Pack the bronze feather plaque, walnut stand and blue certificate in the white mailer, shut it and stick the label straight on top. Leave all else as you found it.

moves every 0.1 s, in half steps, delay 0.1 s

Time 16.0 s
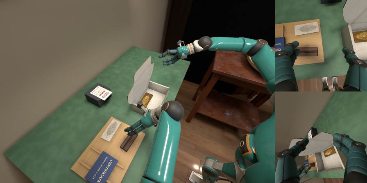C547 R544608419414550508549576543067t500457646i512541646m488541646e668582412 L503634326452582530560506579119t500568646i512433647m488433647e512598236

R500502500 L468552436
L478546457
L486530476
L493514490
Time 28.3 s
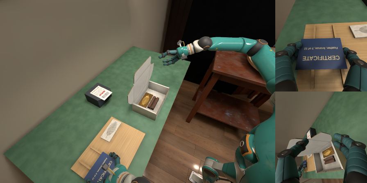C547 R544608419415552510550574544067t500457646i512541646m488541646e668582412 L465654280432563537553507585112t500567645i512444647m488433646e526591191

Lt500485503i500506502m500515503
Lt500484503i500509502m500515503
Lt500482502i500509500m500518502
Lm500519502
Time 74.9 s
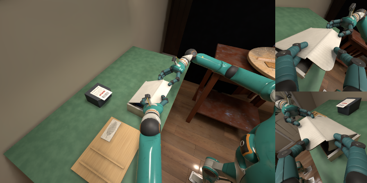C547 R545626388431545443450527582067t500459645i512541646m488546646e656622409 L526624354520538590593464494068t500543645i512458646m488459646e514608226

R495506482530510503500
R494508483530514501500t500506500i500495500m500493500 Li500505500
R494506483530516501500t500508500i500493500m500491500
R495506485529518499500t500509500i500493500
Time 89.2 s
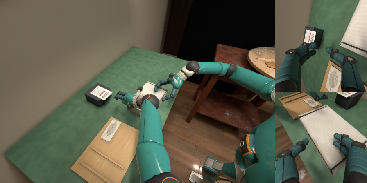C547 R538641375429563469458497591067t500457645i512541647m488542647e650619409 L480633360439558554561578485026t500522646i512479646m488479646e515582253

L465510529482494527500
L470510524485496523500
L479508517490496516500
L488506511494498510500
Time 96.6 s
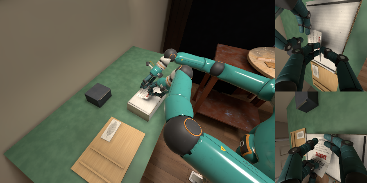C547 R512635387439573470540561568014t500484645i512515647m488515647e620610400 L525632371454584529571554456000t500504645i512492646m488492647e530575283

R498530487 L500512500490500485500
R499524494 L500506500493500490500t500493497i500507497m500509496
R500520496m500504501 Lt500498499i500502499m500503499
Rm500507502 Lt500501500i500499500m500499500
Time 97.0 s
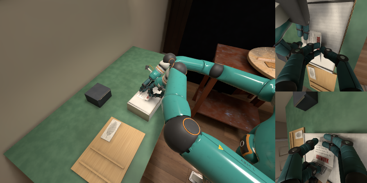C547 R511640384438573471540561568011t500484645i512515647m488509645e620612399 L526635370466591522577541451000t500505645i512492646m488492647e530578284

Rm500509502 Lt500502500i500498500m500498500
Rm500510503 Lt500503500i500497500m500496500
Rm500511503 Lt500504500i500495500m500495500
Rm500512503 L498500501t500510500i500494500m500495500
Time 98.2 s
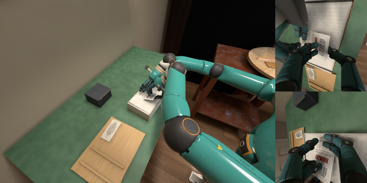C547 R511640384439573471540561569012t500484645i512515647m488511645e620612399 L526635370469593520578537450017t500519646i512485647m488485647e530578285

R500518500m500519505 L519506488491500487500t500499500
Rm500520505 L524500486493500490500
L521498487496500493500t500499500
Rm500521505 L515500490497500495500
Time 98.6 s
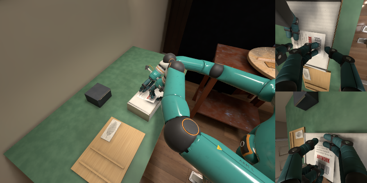C547 R511640383438573470540561568012t500484645i512515647m488512645e620612399 L531636367477596515581528449016t500518645i512485647m488485647e530579285

L509502495t500499500
Rm500522505 L502500499t500499500
Rm500523505
hold
Rm500524505
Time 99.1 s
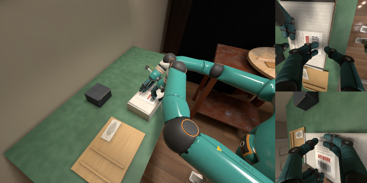C547 R511640383438573470540561568012t500484645i512515647m488512645e620612399 L532636366478597514582526449015t500517645i512485647m488485647e530579285

hold
Rm500524506 L499502503
Rm500525506 L497504504
hold
Rm500525505
Rm500526505
hold
L497500499501502502500
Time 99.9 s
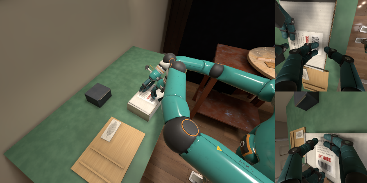C547 R511639383438573470540562568013t500484645i512515647m488513646e620612399 L532637366478597514582526448014t500516645i512485647m488485647e530579285

Rm500527505 L495500494502504504500
L487498487505506506500
L479496477510510511500
Rm500528505 L472494467513516516500
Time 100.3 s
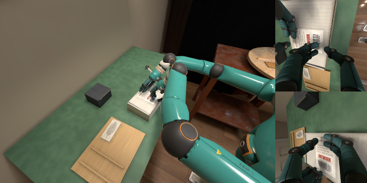C547 R511639383438573470540562568013t500484645i512515647m488513646e620612399 L531636364475595518579531446014t500516645i512485647m488485647e528579282

L469494460514518520500
L467496461517518521500
Rm500528505 L465500466520518521500
Rm500529505 L466502472520516521500
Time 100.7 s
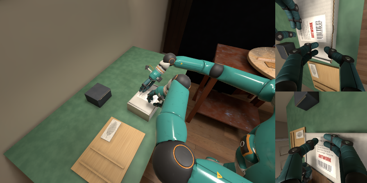C547 R511639383438573470540562568013t500484645i512515647m488514646e620612399 L524634356464587533565549442014t500516645i512485647m488485647e521577268

L465504475519512520500
L470510480518510518500
L478518487514508515500e490510467
Rm500529505 L486522494510504511500
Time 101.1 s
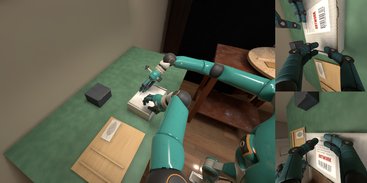C547 R511639383438573470540562568013t500484645i512515647m488514646e620612399 L517636351456576548551565444014t500516645i512485647m488485647e516579255

L491524500507502505500
Rm500530505 L496522502
hold
hold
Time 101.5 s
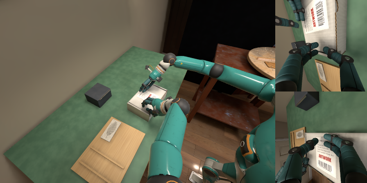C547 R511639383438573470540562568014t500484645i512515647m488514646e620612399 L516639350454572552548570446011t500513644i512485647m488485647e515581252

Lt500504502
Lt500505502
R504522500m500530505 L497508504
R512522492 L497512504t500506503
R522522482 L497514504t500507503
R535520471 L496514502t500508503
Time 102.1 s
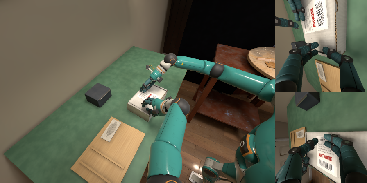C547 R512638382438572471539562568015t500484645i512515647m488517648e620612400 L516639350454572552548570446010t500512644i512485647m488485647e515581252

R541522466m500527504 Lt500510504
R544524467m500524503 Lt500511504
R548526462m500520502 Lt500512504
R549526464m500519502 Lt500512504
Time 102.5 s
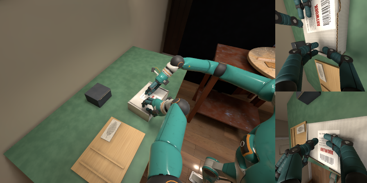C547 R520638375437572471539561569017t500484645i512515647m488521649e627613403 L516639350454572553548570446010t500512644i512485647m488485647e515582252

R546526466m500518502 Lt500513504
R537526472496500496500m500516502 Lt500514504
R526526480m500516503 Lt500514504
R512524489m500514503 Lt500514504
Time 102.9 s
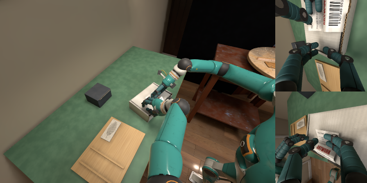C547 R527638370437572472539561569017t500484645i512515647m488521648e633614406 L516639351454572553548570447011t500513644i512485647m488485647e515581252

Rm500513502
Rm500512502 Lt500515505
Rm500511502 Lt500516505
R499520498m500511502
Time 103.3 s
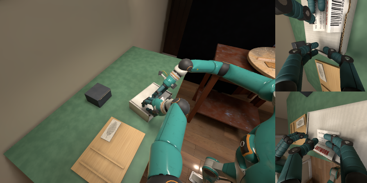C547 R529638369437573471540561568016t500484645i512515647m488520648e634614406 L516639351454572553548570447012t500514644i512485647m488485647e515581252

R493520504m500510502 L498518501
R485520510m500509502 Lt500516504
R479518515m500509503 Lt500517504
R474518520m500510503
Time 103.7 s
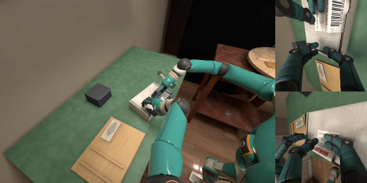C547 R527639370438573470540561568014t500484645i512515647m488516646e633614406 L516639351454571553547570447012t500514645i512485647m488485647e515582252

R475516522
R476514523 Lt500518505
R476514523
R478514522 Lt500519504
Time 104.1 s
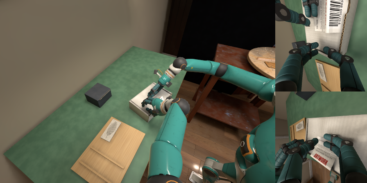C547 R523639374438573470540562568013t500484645i512515647m488513646e630615404 L516639351454571553547570447012t500514645i512485647m488485647e515581252

R480514519m500514505
R486516516m500515505
hold
hold
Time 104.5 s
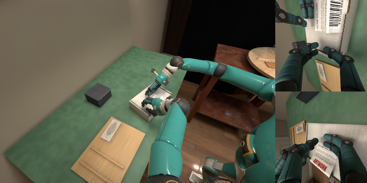C547 R520640376438573470540562568012t500484645i512515647m488512646e627614403 L516639351454571553547570447013t500515645i512485647m488485647e515581252

Rm500517505
Lt500518504
R496508506m500518504 L499512498
R496498506 L499500498
R506488517502504499500m500518504 L499490498499500494500t500526503i500492500m500492500
R527482536502510499500 L498484501504504487500t500534500i500483500m500484500
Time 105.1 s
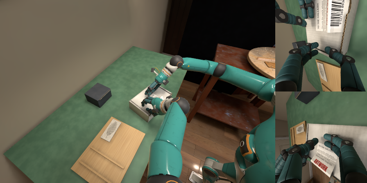C547 R519638377438573470540562567015t500484645i512515647m488518648e627614403 L516637351454572553548570447019t500520646i512485647m488485647e515581252

R546484551500516500500 L498486501511508477500t500538497i500479500m500480500
R554492558500518500500m500503500 L498498501513510469500t500532495m500485500
R547502553500516500500m500490497 L496508500512510467500
R532514537500510500500m500486497 L496512502514510466500t500517497
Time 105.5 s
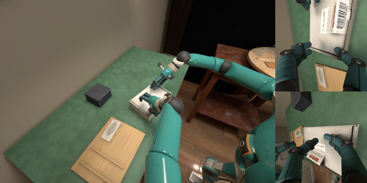C547 R529636388435573478548561563021t500484645i512515647m488529650e636611408 L515633352470573561556565449064t500546644i512465647m488465647e514581245

R518522522500506500500m500488497 L496514502515510468500t500512499
R508524512 L496514502515512468500t500508500
R503518505 L497512504515512468500t500505501
R502512504 L496510504517510467500t500502502
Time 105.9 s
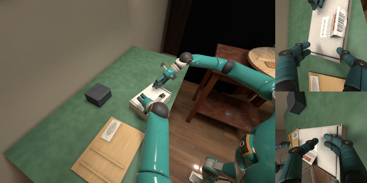C547 R532639392434573481550561561014t500484645i512515647m488515647e643613409 L515634352490571569566557451070t500551643i512463647m488464647e513584237

L496508504517510467500t500498502
L494506505518510469500t500495502
Rm500504502 L493504508518510469500t500493501
Rm500505502 L494502505518510469500t500490501
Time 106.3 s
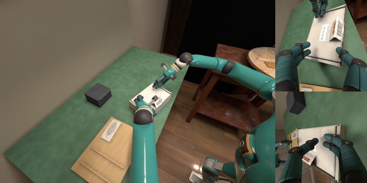C547 R533640393434573481550561561012t500484645i512515647m488512645e643613409 L515635353512562577574546451069t500550645i512463647m488464647e512592233

Rm500506502 L496502504518510469500t500491500
L494502505516510470500
Rm500507502 L496504506514510470500
Rm500508502 L498506505512508476500e511566512
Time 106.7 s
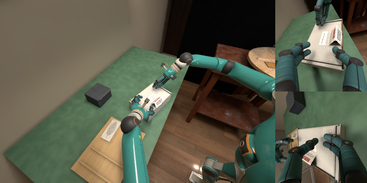C547 R533640393434573481551561561012t500484645i512515647m488512646e643613409 L514634354533546583580532450059t500539646i512463647m488464647e513606233

L500512509508506485500
Rm500508502 L505518513504502494500e508538516
Rm500508503 L506514513
Rm500509503 L503508505
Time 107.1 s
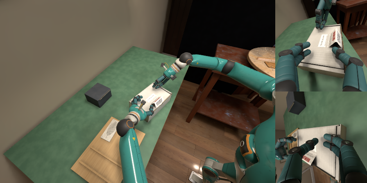C547 R533640392434573481550561561013t500484645i512515647m488512646e643613409 L515637357540538583581527449058t500539646i512463647m488464647e515617236

Rm500510503 L501502502
hold
Rm500510503
hold
Rm500511503
hold
Rm500512503 L500500500
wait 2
Rm500512504 L501506502499494494500
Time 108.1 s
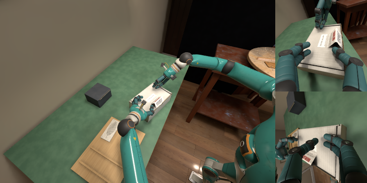C547 R533639392434573481550561561013t500484645i512515647m488514646e643613409 L515637357540538584582527449058t500539646i512463647m488464647e515618236

L503508505497490490500
Rm500513504 L508508512496492493500
L511506517
Rm500513503 L515506517
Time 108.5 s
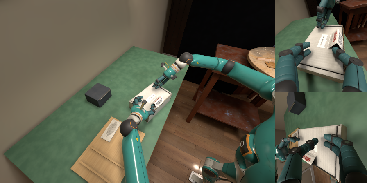C547 R533639392434573481550562561013t500484645i512515647m488514647e643613409 L516638358537537585585522453058t500539646i512463647m488464647e515618236

L515502517
L511498512
Rm500513503
L503492501
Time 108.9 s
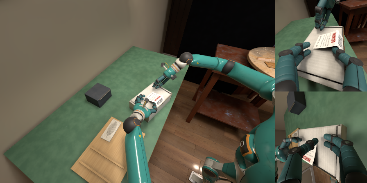C547 R533639392434573481550562561014t500484645i512515647m488514646e643613409 L519639361537537585585522453058t500538646i512463647m488464647e515618238

L504486496
L505482493
L509484491
Rm500514503 L510490493
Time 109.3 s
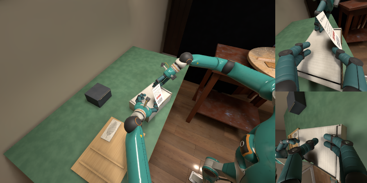C547 R533639392434573481550562561014t500484645i512515647m488515646e643613409 L520635360537537585585522453058t500538646i512463647m488464647e515616237

L508496494
L504498496
hold
hold
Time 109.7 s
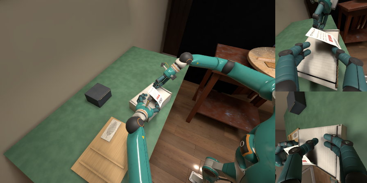C547 R533639392434573481550562561014t500484645i512515647m488515646e643613409 L522634359537537585585522453058t500538646i512463647m488464647e514615235

Rm500514504
Lt500499499
hold
hold
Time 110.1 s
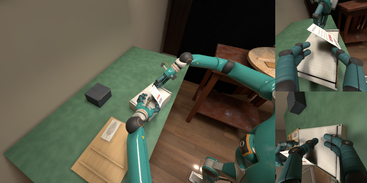C547 R533639392434573481550562561014t500484645i512515647m488515647e643613409 L522634359537537585585522453057t500538645i512463647m488464647e514615235

hold
Lt500501500
hold
R501510502 Lt500501501
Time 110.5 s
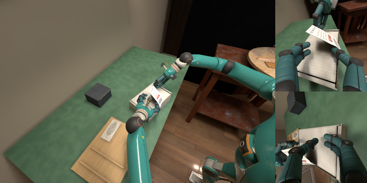C547 R533639392434573481550562561014t500484645i512515647m488515647e643613409 L522634359537537585585522453057t500538645i512463647m488464647e514615235

R503500505
R503486510t500496500i500504500m500517503
R502470513497506495500t500489500i500511500m500525501
R500458509495510489500m500520499
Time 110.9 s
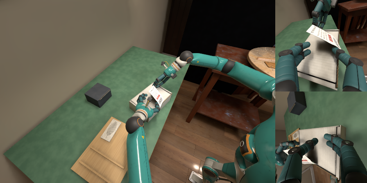C547 R533637394435573481551561560022t500482646i512517647m488526649e643612409 L522634359537537585585522453058t500538646i512463647m488464647e514615235

R498460501492516484500m500503498
R497472495488522481500m500491498
R495476491487526478500m500488499
R495476491488526477500m500492499
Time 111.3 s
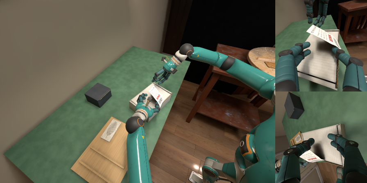C547 R533630394441579483564559550039t500473646i512525647m488534648e638606409 L522634359537537585585522453058t500538646i512463647m488464647e514615235

R495476489488526477500
R495476491487526478500
R495476491487526478500
R495476491487526475500
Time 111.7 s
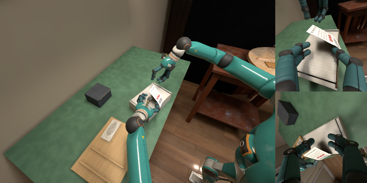C547 R532624392454588486583548527036t500473646i512526647m488527647e630599406 L522634359537537585585522453058t500538646i512463647m488464647e514615235

R495476491487524475500 Lt500499500
R495478491488524477500
R495478489487526478500
R493480486487526478500
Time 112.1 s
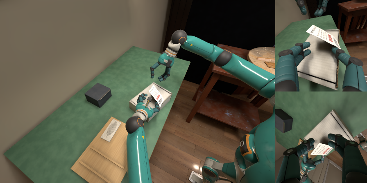C547 R531619390467593485594534507036t500473646i512526647m488527647e621593402 L522634359537538585585522453057t500538646i512463647m488464647e514615235

R489486479488526477500
R486492469488526477500 Lt500500499
R486494462488526477500
R486494462488526477500
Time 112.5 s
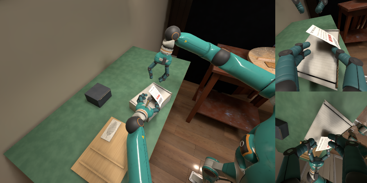C547 R529616384481596481598516485036t500473646i512526647m488527647e611588395 L522634359537538585585522453057t500537645i512463647m488464647e514615235

R486496462487526478500
R486496462487524478500
R486496467489522479500
R486496469491520482500 Lt500501501
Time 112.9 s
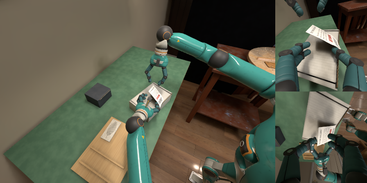C547 R527615376493596474594497466036t500473646i512526647m488527647e601584385 L522634359537538585585522453057t500538645i512463647m488464647e514615235

R491498478493516486500
R495498487495510491500
hold
R499500498
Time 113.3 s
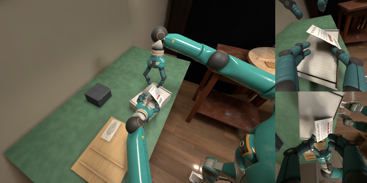C547 R525615371499595470589487457036t500473646i512526647m488527647e596581377 L522634359537537585585522453058t500539646i512463647m488464647e514615235

hold
hold
R500510504t500502500i500498500m500499500 Lt500499500
R499522507t500506499i500495499m500495499
R497532508t500502499i500498499m500498499
